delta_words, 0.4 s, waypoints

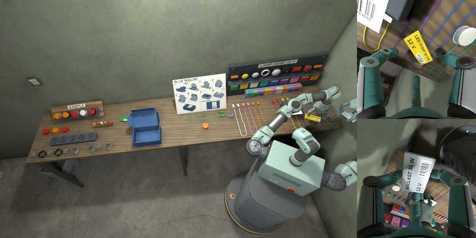R 1002 1179 734, 0 100 1, -98 0 -18, 60, tips 0 -40 146, 35 19 146, -30 17 145. L 899 1304 838, 4 100 2, 38 -3 92, 86, tips 0 51 147, 44 -25 147, -44 -25 147. Base. Camera 2238, -9 83 55, 99 10 0

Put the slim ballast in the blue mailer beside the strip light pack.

R left 1 up 1 away 1 tipaway 0 close 15t500513497i489487496m503497499 L right 4 down 7 away 2 cw 1 open 1t500500499i500499500m500500500 B500500500
